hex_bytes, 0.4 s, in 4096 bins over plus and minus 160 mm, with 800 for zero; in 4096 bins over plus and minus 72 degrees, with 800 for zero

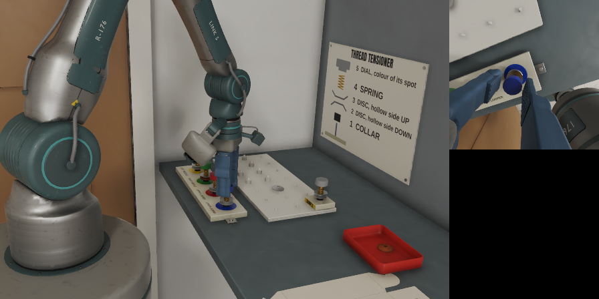R 10 455 1005, 0 100 0, -30 0 -96, 39. Base. Camera 517, 1 33 94, 100 -2 0

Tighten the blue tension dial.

8A07B67FC805804313923800800800
